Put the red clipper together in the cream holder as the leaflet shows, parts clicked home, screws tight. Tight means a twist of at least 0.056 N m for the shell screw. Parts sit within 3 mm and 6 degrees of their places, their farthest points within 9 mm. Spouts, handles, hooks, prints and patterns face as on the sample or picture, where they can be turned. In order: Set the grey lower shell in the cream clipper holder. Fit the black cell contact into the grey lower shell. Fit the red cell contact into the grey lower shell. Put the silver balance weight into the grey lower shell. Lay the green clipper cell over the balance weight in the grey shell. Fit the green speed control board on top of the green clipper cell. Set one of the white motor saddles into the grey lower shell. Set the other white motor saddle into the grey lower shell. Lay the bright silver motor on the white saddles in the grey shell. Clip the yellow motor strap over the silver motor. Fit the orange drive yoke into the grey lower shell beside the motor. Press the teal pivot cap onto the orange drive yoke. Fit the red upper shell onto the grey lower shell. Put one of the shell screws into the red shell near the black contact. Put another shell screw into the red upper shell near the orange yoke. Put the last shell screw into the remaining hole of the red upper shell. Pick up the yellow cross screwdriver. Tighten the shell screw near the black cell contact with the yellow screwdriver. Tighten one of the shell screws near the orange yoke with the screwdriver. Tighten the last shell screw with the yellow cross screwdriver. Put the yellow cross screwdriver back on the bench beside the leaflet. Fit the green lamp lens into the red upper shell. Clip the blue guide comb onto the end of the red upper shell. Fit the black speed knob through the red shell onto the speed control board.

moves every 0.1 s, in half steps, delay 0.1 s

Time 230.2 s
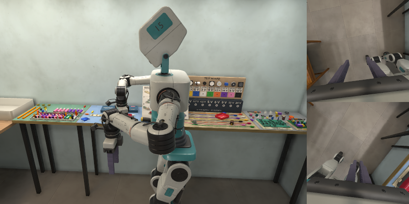C521 R450657526500600500460500592013e447594601 L454657436500600500506500600070e506582381

B548500500
B541500500
B533500500
B525500500
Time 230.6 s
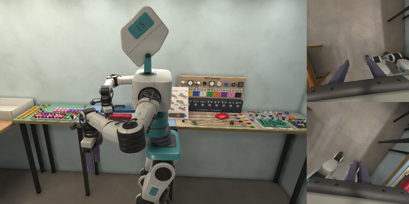C521 R430657526500600500460500592013e425594601 L434657436500600500506500600070e484582382

B515500500
B506500499
B500500496
B499500489
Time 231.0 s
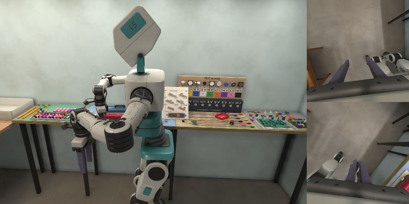C521 R420657527500600500460500592013e418594602 L424657436500600500506500600070e476582382

B500500481
B501500473
R499500502 L499500502 B501500466
L499500502 B500500459
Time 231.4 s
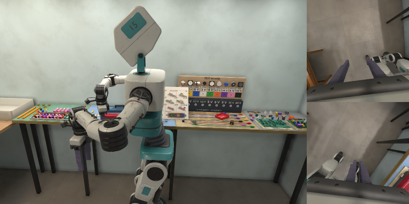C521 R421657531500600500465500594013e422594606 L420657441500600500512500599070e469582384

B500500452
B500500445
B500500440
R502500501 B500500435
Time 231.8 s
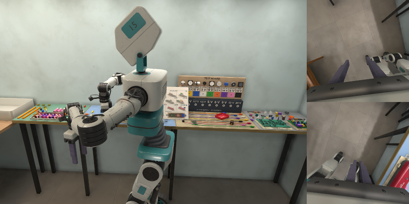C521 R424657543500600500479500598013e436594617 L410657454500600500526500597070e449582390

R502500501 B500500431
L499500502 B500500427
L499500502500502500500 B500500424
B500500421
